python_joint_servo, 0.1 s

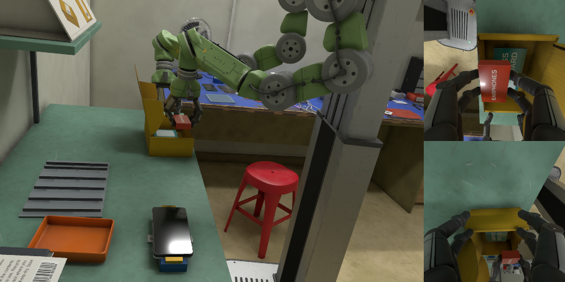R joints 14 -7 53 57 85 -148 -138, 475 -199 910, -9 42 -90, -98 -20 1, 84, tips 19 -50 146, 18 50 147, -18 50 147, -18 -50 147. L joints -34 -24 72 61 53 -129 -86, 401 -49 937, 2 -14 -99, 98 21 -1, 44, tips 19 30 146, 18 -31 147, -18 -31 146, -18 30 146. Torso joints 776. Base. Camera 374 1075 1336, -7 -92 -38, -99 2 13
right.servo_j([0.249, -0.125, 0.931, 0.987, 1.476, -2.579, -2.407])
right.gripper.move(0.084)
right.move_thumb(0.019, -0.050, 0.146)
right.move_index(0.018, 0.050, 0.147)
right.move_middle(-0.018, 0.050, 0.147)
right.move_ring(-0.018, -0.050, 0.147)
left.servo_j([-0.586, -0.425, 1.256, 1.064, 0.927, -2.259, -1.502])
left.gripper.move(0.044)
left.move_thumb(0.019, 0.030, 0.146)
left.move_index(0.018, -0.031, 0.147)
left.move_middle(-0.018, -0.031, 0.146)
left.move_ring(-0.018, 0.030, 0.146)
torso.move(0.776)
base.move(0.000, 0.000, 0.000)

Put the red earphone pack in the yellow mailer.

right.servo_j([0.242, -0.137, 0.902, 1.024, 1.443, -2.544, -2.432])
right.move_index(0.018, 0.049, 0.146)
right.move_middle(-0.018, 0.046, 0.148)
left.servo_j([-0.576, -0.255, 1.156, 0.959, 0.885, -2.188, -1.553])
left.gripper.move(0.030)
left.move_thumb(0.019, 0.020, 0.144)
left.move_index(0.018, -0.017, 0.143)
left.move_middle(-0.018, -0.017, 0.143)
left.move_ring(-0.018, 0.017, 0.144)
